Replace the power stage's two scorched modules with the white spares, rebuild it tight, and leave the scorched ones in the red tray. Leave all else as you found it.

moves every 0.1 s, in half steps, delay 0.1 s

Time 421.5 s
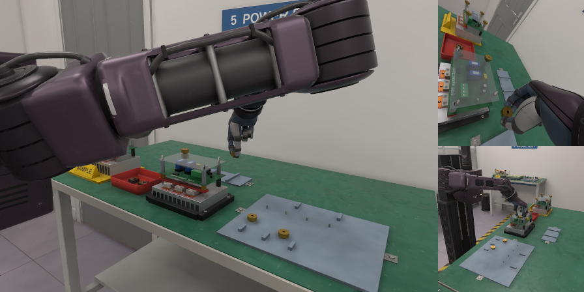C514 R511545418501600500486500599014t513526604i520553606m505551605r492536547l482535543e529492329

R454510535500490500500
R457514533500492500500e489494542
R469510521
R483504509
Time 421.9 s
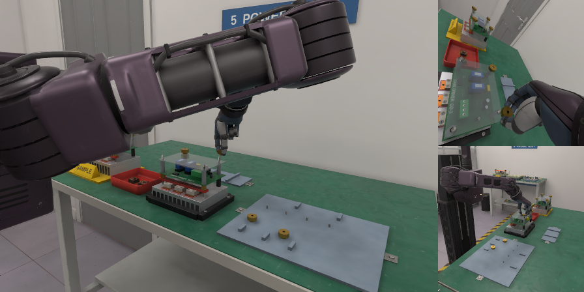C514 R504546423501600500480501598014t513526604i520553606m505551605r492536547l482535543e527491338

R495500501
hold
hold
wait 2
R499500502
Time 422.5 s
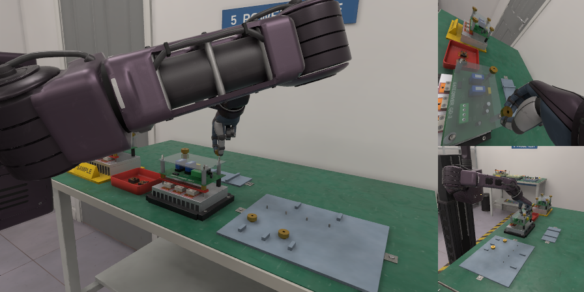C514 R502547425500600500480500598014t513526604i520553606m505551605r492536547l482535543e527491340

R499502502
R499504502
Rt501512496i499492497
R498504499
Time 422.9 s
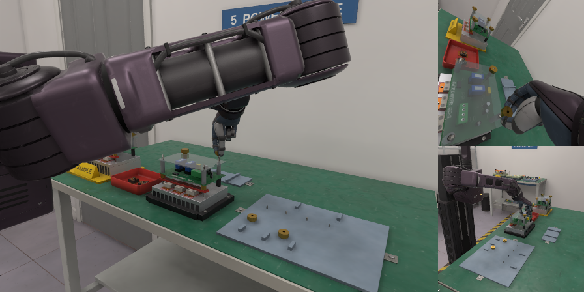C514 R502547425500600500480500598014t513526604i520553606m505551605r492536547l482535543e527491340

hold
R498504499t501514496
R497504501
R497508501
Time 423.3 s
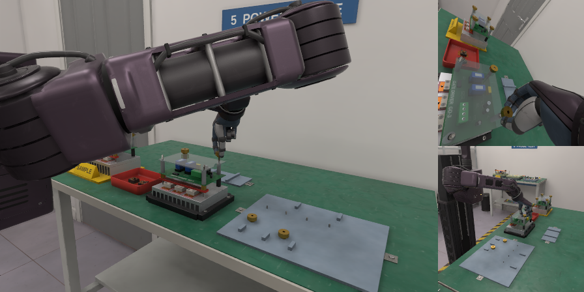C514 R502548425500600500480500598014t512526604i520553605m505551605r492536547l482535543e527491340

R497508501
R498506499
hold
hold
